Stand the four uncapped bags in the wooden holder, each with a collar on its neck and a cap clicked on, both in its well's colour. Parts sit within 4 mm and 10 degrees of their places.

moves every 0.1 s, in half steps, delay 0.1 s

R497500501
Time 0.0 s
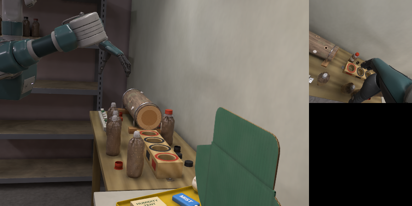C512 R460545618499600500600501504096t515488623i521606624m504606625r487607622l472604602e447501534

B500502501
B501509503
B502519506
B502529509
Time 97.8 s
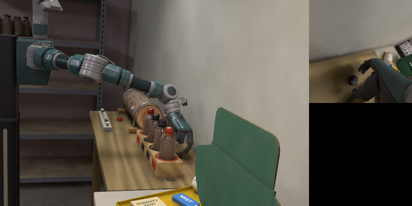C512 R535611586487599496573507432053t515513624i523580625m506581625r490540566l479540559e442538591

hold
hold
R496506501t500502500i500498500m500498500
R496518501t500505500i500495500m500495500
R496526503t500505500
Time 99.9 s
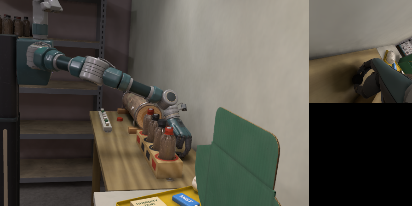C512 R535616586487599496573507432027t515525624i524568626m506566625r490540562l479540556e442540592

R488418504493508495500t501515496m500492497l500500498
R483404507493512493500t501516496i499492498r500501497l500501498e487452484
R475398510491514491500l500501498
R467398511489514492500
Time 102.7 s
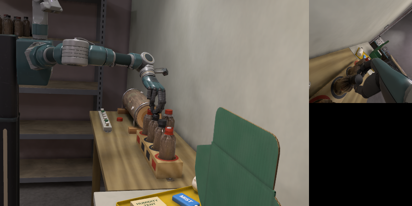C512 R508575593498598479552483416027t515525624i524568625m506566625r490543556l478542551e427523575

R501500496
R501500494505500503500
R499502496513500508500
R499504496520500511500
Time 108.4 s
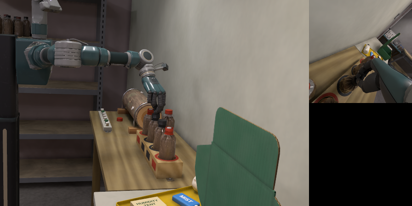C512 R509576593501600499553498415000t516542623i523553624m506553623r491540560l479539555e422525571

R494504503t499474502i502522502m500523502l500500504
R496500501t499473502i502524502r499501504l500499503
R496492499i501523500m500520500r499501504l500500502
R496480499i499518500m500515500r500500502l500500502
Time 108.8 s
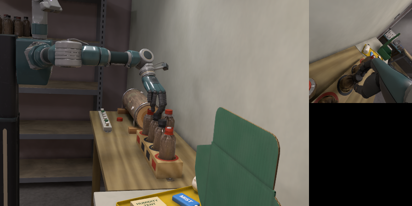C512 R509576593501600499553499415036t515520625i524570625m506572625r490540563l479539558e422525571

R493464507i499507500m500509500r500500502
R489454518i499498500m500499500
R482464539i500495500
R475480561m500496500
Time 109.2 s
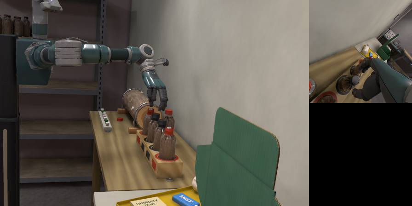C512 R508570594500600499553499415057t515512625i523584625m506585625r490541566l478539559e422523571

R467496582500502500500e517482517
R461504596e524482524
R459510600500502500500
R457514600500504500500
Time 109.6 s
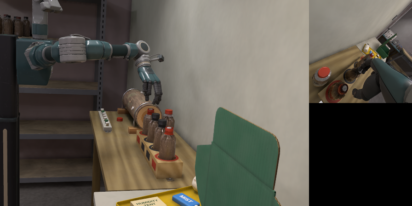C512 R502568609500600499553499415054t515512625i524581625m506581625r490541566l478539560e426520575

R459516600
R459518600502504502500
R459518600e541484552
R457518600500502502500e540472560
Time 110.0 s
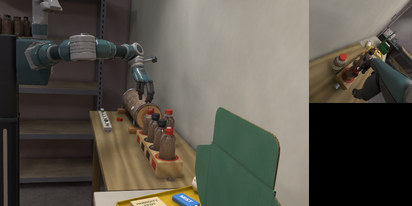C512 R494572630501600499550499414054t515512625i524581625m506581625r490541566l478539560e434519583

R457518600500502500500e540462573
R459520600500504500500e539466577
R459520600e536466583
R459520600500502502500e533474588
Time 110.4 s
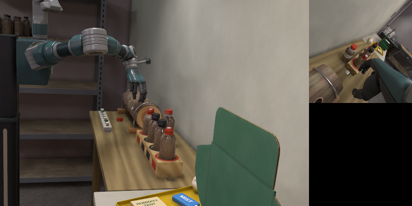C512 R486576651501600499549499413054t515512625i524581625m506581625r490541566l478539560e443512598

R459518598500504502500e531486588
R459518598e526484595
R459520600502502500500e520484598
R459520600502504500500e516494599
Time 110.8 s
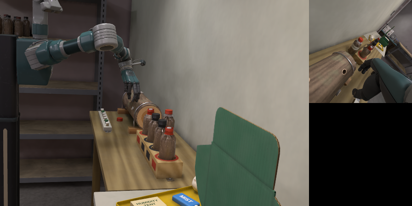C512 R478581672500600499547499411054t515512625i524581625m506581625r490541566l478539560e449507618

R461524597
R461528596500502500500
R462534593500502500500
R462540591500504500500
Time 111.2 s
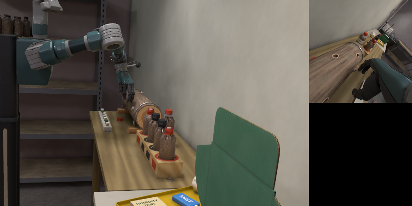C512 R469586692500600499545499411054t515512625i524581625m506581625r490541566l478539560e452508639

R465550587
R468560578500502500500
R473566561
R480566542502502500500
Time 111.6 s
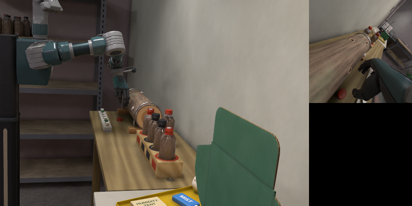C512 R462596710500600499543499410054t515512625i524581625m506581625r490541566l478539560e452516658

R490556524
R494546511e502542512
R497532505500500500500e503534504
R498522500e504530497
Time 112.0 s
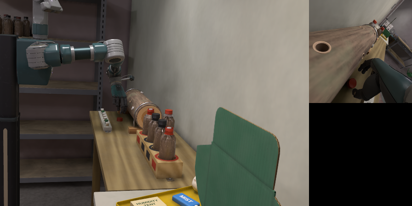C512 R460608717500600499542500409054t515512625i524581625m506581625r490541566l478539560e452526665

R498510500e502520500
R498504500
hold
hold
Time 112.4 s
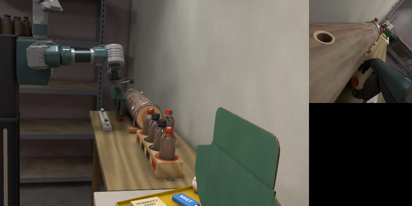C512 R460612717500600499542499409054t515512625i524581625m506581625r490541566l478539560e452530665

hold
hold
hold
R498500498
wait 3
R494510501t500503500i500496500m500497500
R492520503t500504500i500495500m500495500
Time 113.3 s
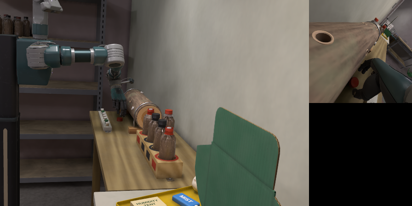C512 R460612716500600499542500409054t515512625i524581625m506581625r490541566l478539560e452530665

R494528503t500504500i500495500e500530502
R496530501t500504500i500495500m500496500e502532500
R498526498t500504500i500495500m500496500
R498516500t500504500i500496500m500496500e500526500
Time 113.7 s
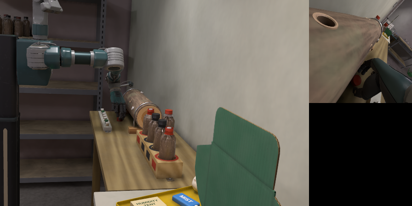C512 R459617717500600499542500409044t515516625i524575625m506576625r490541566l478539560e452535665

Rt500505500i500496500m500496500
R498502500t500505500i500496500m500496500
Rt500505500i500496500m500496500
Rt500505499i500496500m500496500
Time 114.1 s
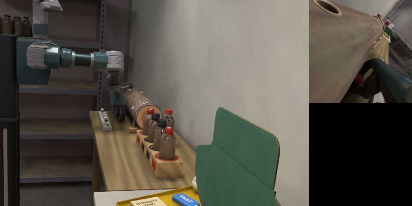C512 R459619717500600500542500409033t515521625i524570625m506571625r490541566l478539560e452538665

Rt500501499i500501500m500496500
Ri500501500m500496500
Rt501507499i500497499m500499499r500500499
Rt501514498i499493499m500497499r500500497l501500497
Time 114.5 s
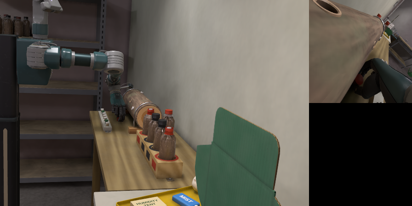C512 R459619717500600500542500409031t515522624i524569625m506567625r490541566l478539560e452538665

R498498500t501510498i500496499m500499499
R498488500t501510498i499495499m500496499r500500497
R498476500t501511498i499494499m500495498r500500497l501501497
R500456498500500498500t501511498i499493499m500494498
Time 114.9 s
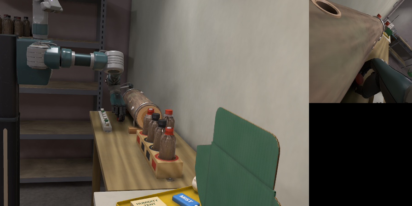C512 R459618717500600499542500409028t515525624i524568625m506568625r490541563l479539557e452537665

R501438492t501512497r500500497
R505418481498502500500i499493498r500500497l500500498e503436479
R509410466496506501500t501513497m500494498l500500498e501422469
R516412447496508499500t501514497i499492498r500501497l500500498e501422453
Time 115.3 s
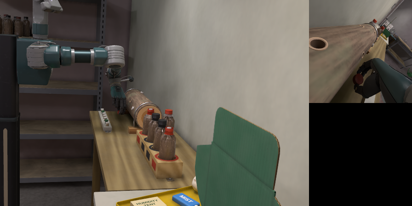C512 R460606715500600499541499409028t515525624i524568626m506567625r490541560l479540554e453529662

R520422434496508499500t501516497m500493498l500501498e497422444
R526434421496508501500t502517496i499491498m500492497e495430434
R529444414496508501500r500501499l500501499e494444426
R530458408496510501500l500501499e488446427
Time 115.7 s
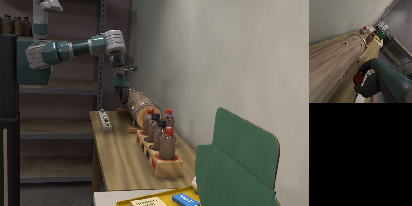C512 R465590701501600496536496407027t515525624i524568625m506567625r490541557l479541551e453512650

R531466406494510499500r499501499e486454427
R531472404494508499500e488470425
R531478402494508499500
R533482402496510499500
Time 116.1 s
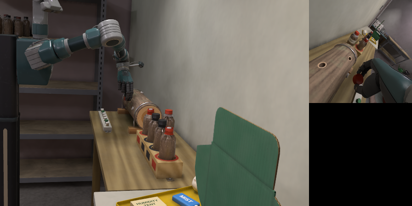C512 R472582681501600493530493405027t515525624i524568625m506567625r490542556l478542551e450503634

R533482402496510499500
R533482402494510499500
R531482404494508499500
R533482403496508499500e475496433
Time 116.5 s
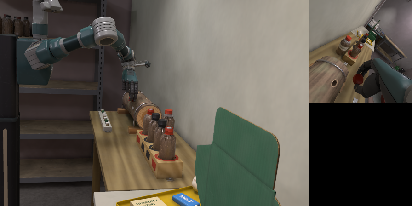C512 R479578659501600490523490403027t515525624i524568625m506567625r490542556l478542551e447502617

R533482402496508499500
R533482402493510497500
R533484403494510499500
R533482403496508499500
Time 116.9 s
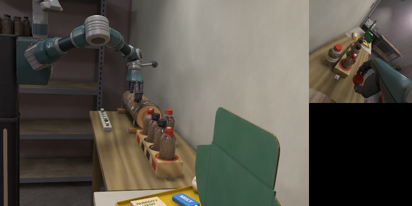C512 R487575638501599487517487402027t515525624i524568625m506567625r490542556l478542551e441501603

R533482402496508499500
R533482402493510497500
R533482402494510499500
R533482403494508499500
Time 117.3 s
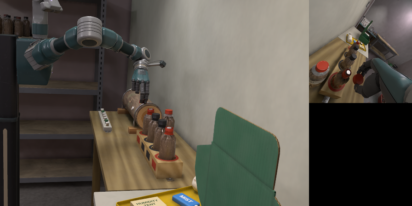C512 R495571617500599484511484402027t515525624i524568625m506567625r490542556l478542551e436503592

R533482402496508499500
R533482402495508497500e487522472
R535482401493508497500e492528475
R535482401493510497500e497526484
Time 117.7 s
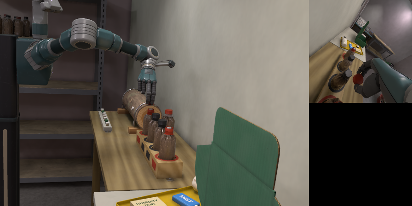C512 R502567596499598481504482402027t515525624i524568625m506567625r490542556l478542551e432506586

R533482402494510499500e500528488
R533484402494508499500e505528493
R532488400493508497500e510528498
R533492402495508497500e515528506
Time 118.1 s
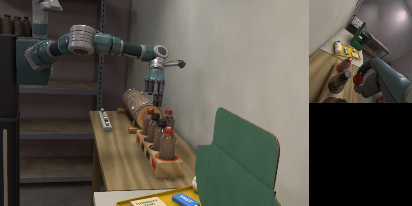C512 R510564574498598478498478403027t515525624i524568625m506567625r490542556l478542551e432512583

R531498404496506499500e520528513
R529506416496504499500e523528519
R524514433t503516496r500501500e525532518
R515522457498502498500e521534517
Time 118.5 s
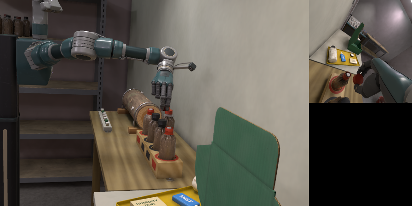C512 R517564554497597476493476403027t515525624i524568625m506567625r490542556l478542551e435517585

R508526474i498490497e516530514
R502522489
R498514498
R496506503500500498500
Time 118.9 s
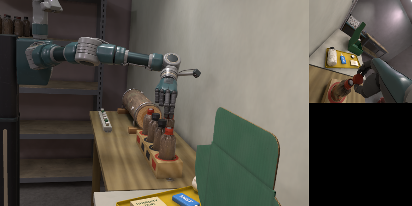C512 R520569547497597475492475403027t516525624i524567625m506567625r490543556l478542550e438522586

R496502503
R496500503
hold
hold
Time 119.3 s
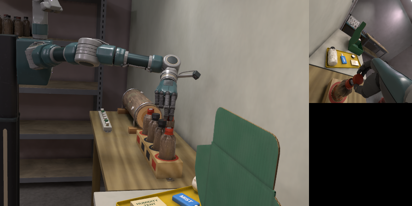C512 R520570547498597475492475404027t516525624i524567625m506567625r490543556l478542550e438523586

hold
hold
R493496505
hold
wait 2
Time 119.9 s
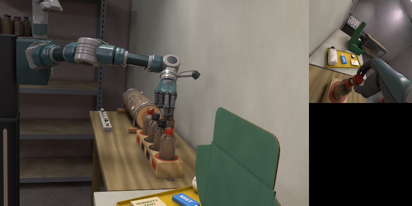C512 R520570547498597475492475404027t516525624i524567625m506567625r490543556l478542550e437522586

hold
R502508502
R507520503
R505524503
R499520504
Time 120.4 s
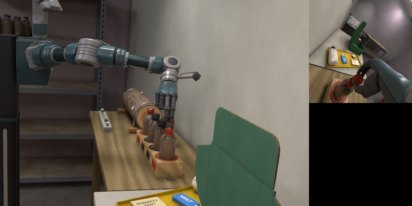C512 R521572547498597475492475404027t516525624i524567625m506567625r490543556l478542550e439524587

R494512499
R493506497t501517495m500494498
R495502495
R495500495502500500500
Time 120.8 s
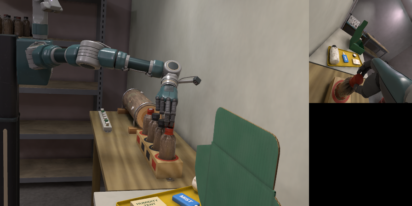C512 R521576547498597475492475404027t516525624i524567625m506567625r490543556l478542550e439525587

R495500497508500499500
R495500497516500497500
R495502497522500496500
R495502497526500496500
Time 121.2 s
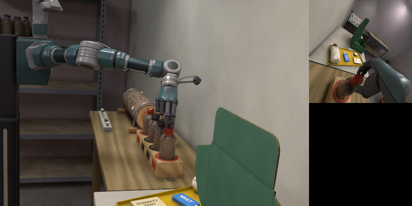C512 R521577546499598481491481402027t515525624i524567625m506567625r490543556l478542550e439525587

R496504499524500498500
R494506501520500499500
hold
hold
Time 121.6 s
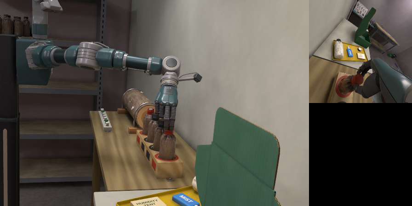C512 R521578545500600498491498400027t515525624i524567625m506567625r490543556l478542550e439526587

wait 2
Rt501512497i499493498m500495498
R496496503t500504499i500498499m500498499
R496494503t500499500i500501500m500501500
R494492503t500499500i500501500m500501500
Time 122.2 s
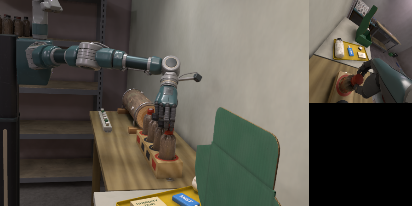C512 R521578545500600499491499400028t515524624i524568625m506567625r490543556l478542550e439526587

R494488503t500499500i500502500m500502500
R495482505502500500500t500498500i500502500m500503500
R497480507t500497500i500504500m500504500
R497480507r500500501l500500501
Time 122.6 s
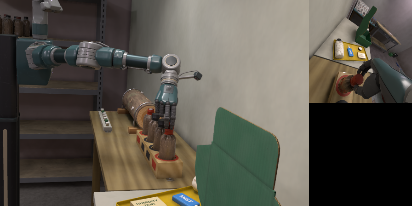C512 R521576546500600500491500400033t515522624i524570625m506570625r490543556l478542550e439525587

R497486505r500498503l500499503
Rr500497504l501497504
Ri499500500r500498507l500499504
Rm500501500l500499502
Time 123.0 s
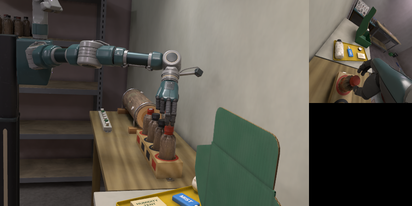C512 R521574546500600500491500400038t515520624i524573625m506573625r490541559l478540553e439525588

Rt500503500i500498500m500498500r500500505l501500505
R492500503t500509500i500492500m500492500r500500503
Rt500512500i500489500m500489500
R492500503t500511500i500488500m500489500l500500501
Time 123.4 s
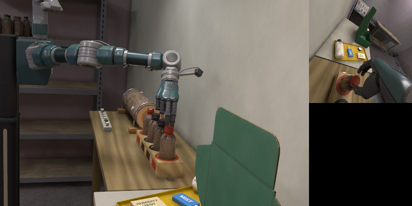C512 R521574546500600500491500400032t515523624i524570625m506570625r490540565l479539558e439525588

R494502503t501503500i500497500m500499500
Rt501504498i500498499m500498499r500500499l500500499
Rt500501500i500498500m500498500r501500500l501500500
R494500503t500502500i500496500r500500501
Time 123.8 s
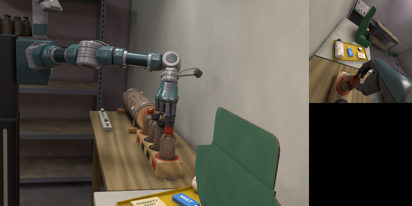C512 R521574546500600500491500400015t515532624i524561625m506563625r490540566l479539559e439525587

R494504503m500497501r500500501l500500501
R494508503i500499500m500499500
R494510503t500505499i499498499m500498499r500500499l500500499
R494512503t500500501i500499500m500498500l501500500
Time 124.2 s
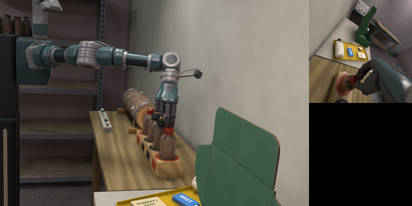C512 R521575546500600500491500400009t515534624i524558625m506559625r490540567l479539560e439525587

R494516503t500501500m500499500
R494520503t501508498i499496499m500497499r500500498l500500499
R496522503500502502500t501515495i498492498m499493497r500500497l500500497
R496524503r500500497
